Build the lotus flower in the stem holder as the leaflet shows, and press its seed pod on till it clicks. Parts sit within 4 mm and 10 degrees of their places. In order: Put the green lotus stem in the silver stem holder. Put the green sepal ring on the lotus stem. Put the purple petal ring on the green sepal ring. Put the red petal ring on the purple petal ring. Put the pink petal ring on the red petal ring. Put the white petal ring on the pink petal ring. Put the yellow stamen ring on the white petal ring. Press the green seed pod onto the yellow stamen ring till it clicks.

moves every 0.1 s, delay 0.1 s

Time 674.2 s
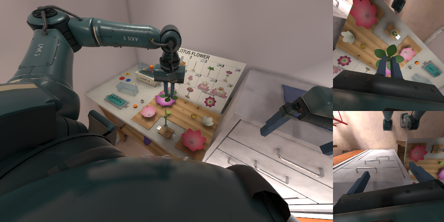C549 R577561280500600500407500537110e617497218 L503582343500600501401500514013e428523337 E534549

hold
hold
hold
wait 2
L499501489e497495498
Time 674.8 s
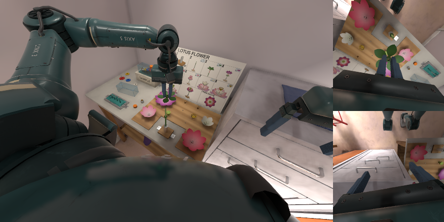C549 R577561280500600500407500537110e617497218 L503582342500600500401500514013e428523337 E534549

L497501479e497497498
L496500472e496499498
L496501471e497500499
L497503478e498499499
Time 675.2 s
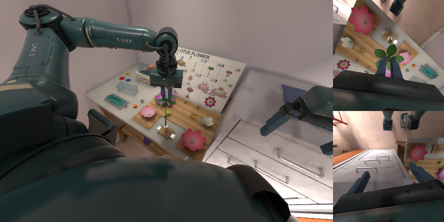C549 R577561280500600500407500537110e617497218 L502583332500600501401500514013e426522336 E534549

L499505487
L499506495
L500506499
L500506500
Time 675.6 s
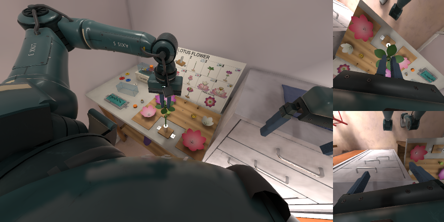C549 R577561280500600500407500537110e617497218 L501584328500600500401500514013e426522336 E534549

L500505500
hold
hold
L500500500
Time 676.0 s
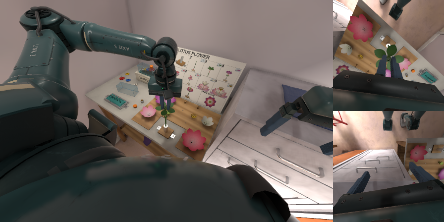C549 R577561280500600500407500537110e617497218 L501586328500600500401500514013e427523336 E534549

hold
L500501500
L500508500
L500515500
L500520500
L500521500
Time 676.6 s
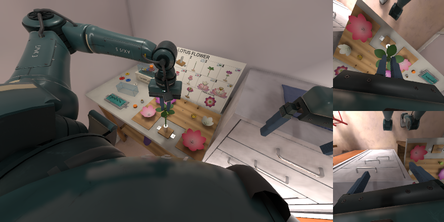C549 R577561280500600500407500537110e617497218 L501590328500600500401500514013e427525337 E534549

L500520500
L500516500
L500512500
L500508500
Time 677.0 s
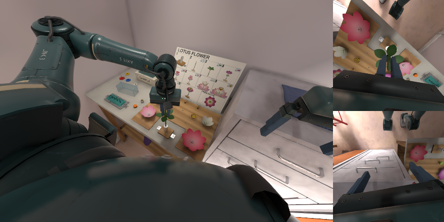C549 R577561280500600500407500537110e617497218 L501598328500600500401500514013e428528338 E534549

L500504500
hold
hold
L500501500500500500510
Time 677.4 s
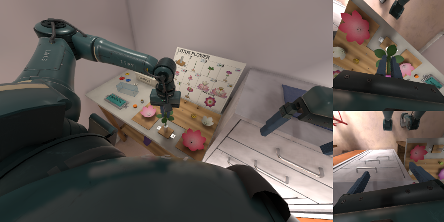C549 R577561280500600500407500537110e617497218 L501599328500600500401500514013e428528338 E534549

hold
hold
hold
L500495500
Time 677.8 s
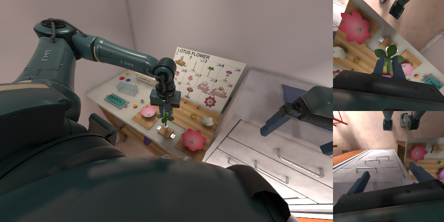C549 R577561280500600500407500537110e617497218 L501599328501600500401500514022e428528338 E534549

L500484500
L500469501e496486496
L500456502e495481494
L500466513499500500497
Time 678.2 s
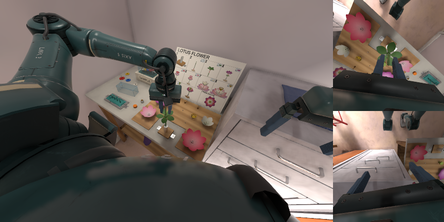C549 R577561280500600500407500537110e617497218 L501588329501600501401500514023e427523336 E534549

L499494531
L499519545
L499529548
L499530548
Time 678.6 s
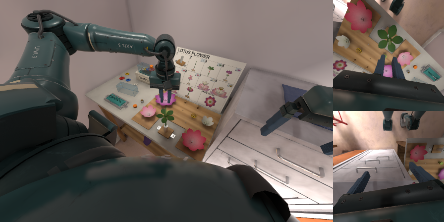C549 R577561280500600500407500537110e617496218 L501592347500600499401500514020e427526337 E534549

L499530548
L498530548e512508506
L499530548
L499530547
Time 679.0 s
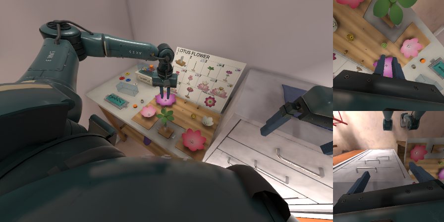C549 R577561280500600500407500537110e617497218 L500603365500600499401500514020e432530339 E534549

L499533546
L499533544
L499534541
L500530532
